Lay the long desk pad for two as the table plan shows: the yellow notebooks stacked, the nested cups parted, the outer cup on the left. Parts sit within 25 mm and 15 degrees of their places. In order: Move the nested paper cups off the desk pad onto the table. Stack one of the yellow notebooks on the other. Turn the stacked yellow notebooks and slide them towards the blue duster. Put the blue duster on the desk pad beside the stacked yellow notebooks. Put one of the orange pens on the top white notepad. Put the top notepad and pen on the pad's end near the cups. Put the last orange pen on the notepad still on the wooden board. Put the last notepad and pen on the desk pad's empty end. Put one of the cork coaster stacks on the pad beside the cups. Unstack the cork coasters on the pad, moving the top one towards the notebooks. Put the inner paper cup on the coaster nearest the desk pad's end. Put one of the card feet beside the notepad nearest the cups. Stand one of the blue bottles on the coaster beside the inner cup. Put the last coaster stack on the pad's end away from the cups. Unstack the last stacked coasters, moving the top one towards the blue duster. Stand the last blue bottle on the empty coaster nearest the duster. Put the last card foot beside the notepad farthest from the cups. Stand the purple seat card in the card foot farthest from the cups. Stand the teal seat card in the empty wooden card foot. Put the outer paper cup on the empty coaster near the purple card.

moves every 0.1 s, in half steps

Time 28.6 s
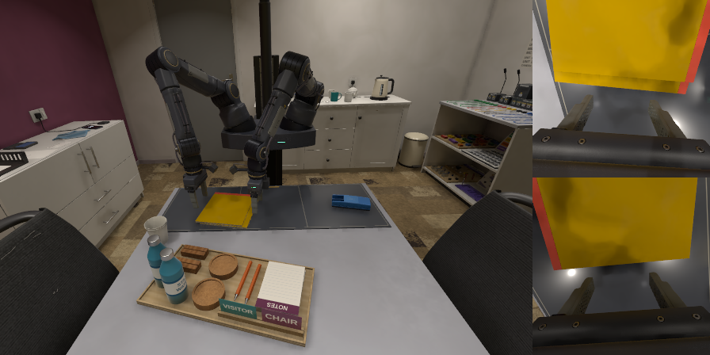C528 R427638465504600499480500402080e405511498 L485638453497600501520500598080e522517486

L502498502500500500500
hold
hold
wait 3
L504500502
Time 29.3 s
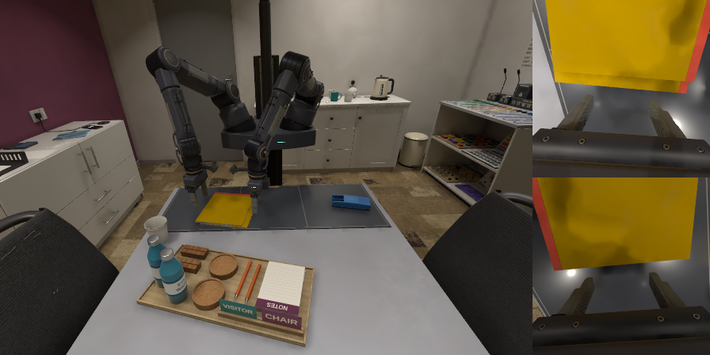C528 R427638465504600499481500402080e405511498 L485638453497600501520500598080e522517486

hold
hold
hold
R500514502 L502514504
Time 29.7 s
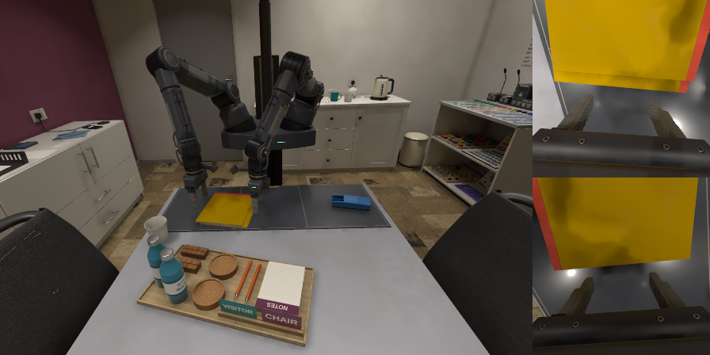C528 R427638465504600499481500402080e405511498 L485638453497600501520500598080e522517486

R500530502 L502528502
R502532500 L502532502
R502520500 L500522500
R506510502 L496510504
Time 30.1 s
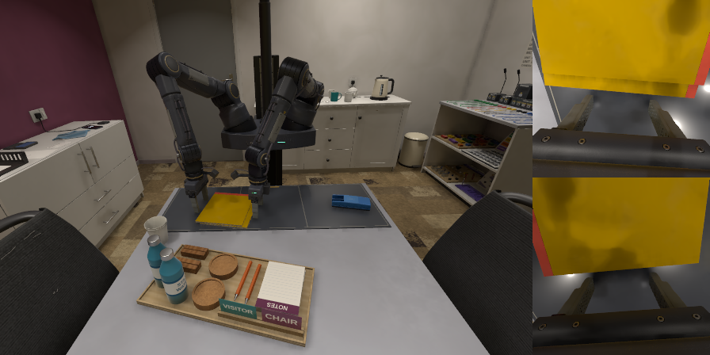C528 R427644465504600499481500402080e406515495 L485644453497600501520500598080e521522484

R512502500 L492502504
R516498498 L488498504
R516498500 L488498504
R516498500 L488498504
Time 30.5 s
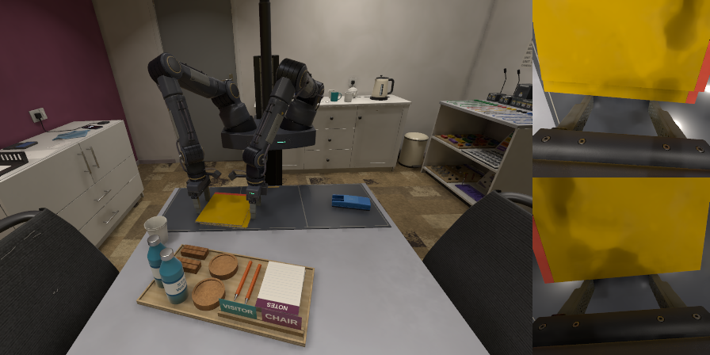C528 R430645465504600499481500402080e408516493 L483645454497600501520500598080e519523485

R514498500 L486498504
R514498498 L486498506
R514498498 L488498506
R512498500 L492498504
